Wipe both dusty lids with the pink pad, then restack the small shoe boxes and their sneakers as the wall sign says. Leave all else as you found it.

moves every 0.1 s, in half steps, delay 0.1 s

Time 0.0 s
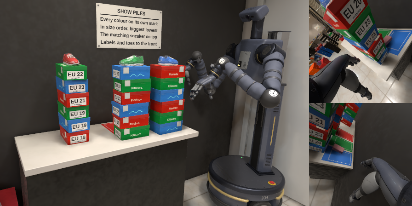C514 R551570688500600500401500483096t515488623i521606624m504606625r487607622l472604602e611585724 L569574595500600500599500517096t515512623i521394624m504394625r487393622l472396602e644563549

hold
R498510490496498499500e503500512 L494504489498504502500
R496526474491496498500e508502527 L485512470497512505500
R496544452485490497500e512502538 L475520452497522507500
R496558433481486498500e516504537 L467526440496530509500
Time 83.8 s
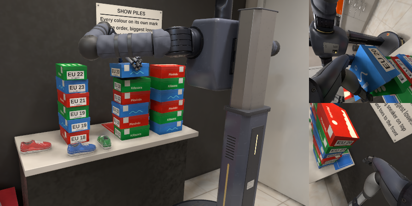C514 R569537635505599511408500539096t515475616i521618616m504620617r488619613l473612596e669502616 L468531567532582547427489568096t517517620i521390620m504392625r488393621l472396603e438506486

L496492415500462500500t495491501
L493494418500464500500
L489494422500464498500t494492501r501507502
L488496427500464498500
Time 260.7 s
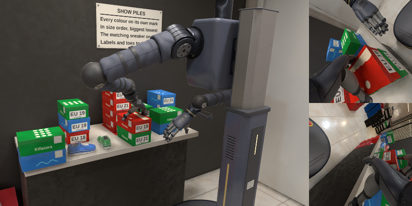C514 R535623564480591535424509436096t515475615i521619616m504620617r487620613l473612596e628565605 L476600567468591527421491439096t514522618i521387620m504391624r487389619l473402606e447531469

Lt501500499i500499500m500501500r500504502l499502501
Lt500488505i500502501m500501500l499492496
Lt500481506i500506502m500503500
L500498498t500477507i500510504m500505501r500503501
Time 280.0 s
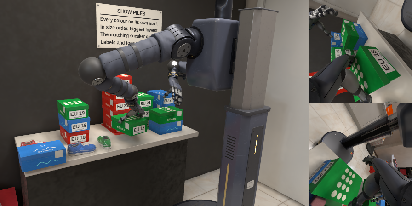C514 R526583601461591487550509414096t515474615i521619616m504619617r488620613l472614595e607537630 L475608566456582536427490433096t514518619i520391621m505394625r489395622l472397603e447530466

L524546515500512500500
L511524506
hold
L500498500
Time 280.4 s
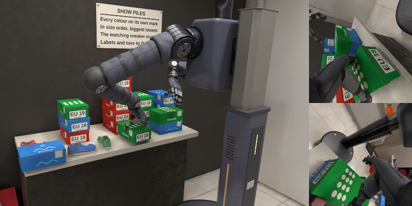C514 R526583601461591487550509414096t515474615i521619616m504619617r488620613l472614595e607537630 L477613567457582537425490435096t514518619i520391621m505394625r489395622l472397603e448535470

L500498500
L500500500
L501508496500502500500
L501514494t500495502i500504502m500506501r500505501
L499512496500502500500t499498501i500501501m500502501r500502500
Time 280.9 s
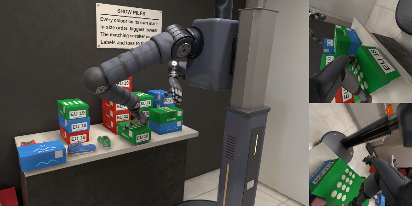C514 R526583601461591487550509414096t515474615i521619616m504619617r488620613l472614595e607537630 L477615566457582537424490436096t514518619i520391621m505394625r489395622l472397603e449536470

L500508498t500500499i500500499m500499500r500499500l500499500
L500506500t498501499i500499499m500498499r500497499l500498499
Lt501502499i500498498m500496498r500496499l500496498
L500500500t500503498i500496497m500496497r500496498l500496497
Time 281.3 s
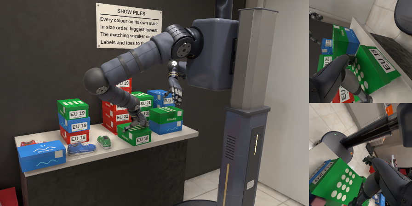C514 R526583601460591487550509414096t515474615i521619616m504619617r488620613l472614595e607537630 L477616566457582538424490436096t515521618i521388620m505391624r489392621l473396602e449536470

Lt501506496i500492495m500489493r500492495l500493495
Li500493497m499491494r500493495
Lt500501499i500497499r499492495l499491493
R498502502 L500496500
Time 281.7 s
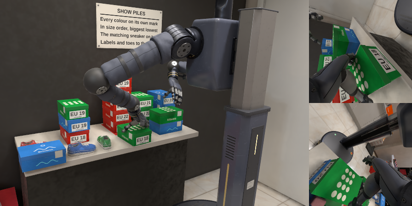C514 R526583601460591487550509414096t515474615i521619616m504619617r488620613l472614595e607537630 L477616566457582538424490436096t515526614i521381616m504381617r488383615l473390598e449536470

R490512510500498500500 L500476498r499497498l499494495
R479524519 L495454495500496500500
R474528522500498500500 L481446486500488500500i501500500l499497497
R478526519500496500500 L464448473500482500500
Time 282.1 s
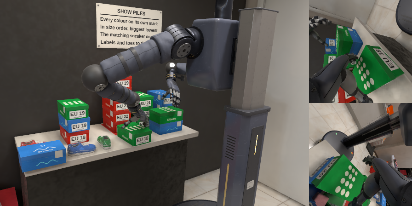C514 R523587605461591486551509414096t515474615i521619616m504619617r488620613l472614595e603538629 L475608565456582536427490433096t515525615i521382616m504381617r487381614l472386595e447531467

R488514511 L446460458500474500500
R497504503 L436474448500466500500i500499500
L431484445500464502500
L431490443498464502500
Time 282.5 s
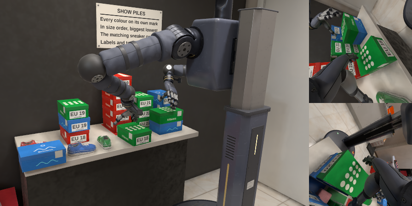C514 R521589606461591486552509415096t515474615i521619616m504619617r488620613l472614595e601539628 L459601552447582523447490416096t515525615i521381616m504381617r487380614l472387596e448521456

L428494442498462500500
L428494440500462500500
L427492438500464500500
L427490438500464500500
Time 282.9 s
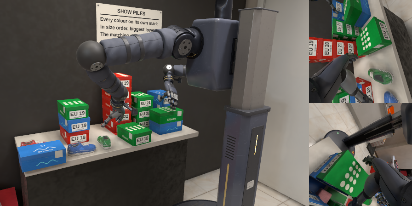C514 R521589606461591486552509415096t515474615i521619616m504619617r488620613l472614595e601539629 L444599540444582509470489405096t515525615i521381616m504381617r487380614l472387596e450510449

L425490436500462500500
L425490436500462500500
L423490437500464500500
L421488437498464500500
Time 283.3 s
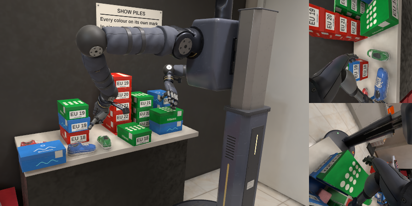C514 R521589606461591486552509415096t515474615i521619616m504619617r488620613l472614595e601539628 L425597523444582491501490401096t515525615i521381616m504381617r487380614l472387595e451499446

L421488439498464500500
L420488442500462500500
L420490442500462500500
L418488442500464502500
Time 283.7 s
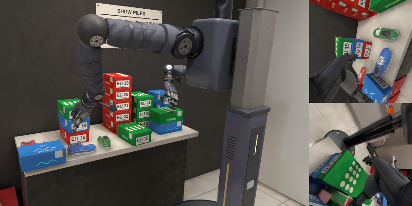C514 R521589606461591486552509415096t515474615i521619616m504619617r488620613l472614595e601539629 L410595510448582477526489404096t515525615i521381616m504381617r487380614l472386595e452493444

L418488444500464502500
L421488447500466500500
L436492459498472500500
L455494471498480500500
